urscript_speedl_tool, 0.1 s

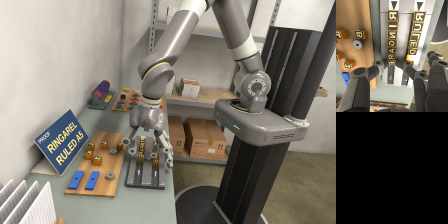R -34 416 595, -6 100 -1, 100 6 3, 16, tips 0 -21 176, 30 100 174, 0 18 178, -30 96 176. Base. Camera 463, 5 39 92, 99 -13 0

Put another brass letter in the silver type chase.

speedl(in_tool([0.000, 0.000, 0.000, 0.00, 0.00, 0.00]), a=5)
rq_move(252)
set_thumb([0.000, -0.098, 0.035])
set_index([0.000, 0.000, 0.000])
set_middle([0.000, 0.115, 0.046])
set_ring([0.000, 0.000, 0.000])
set_base([0.000, 0.000, 0.00])
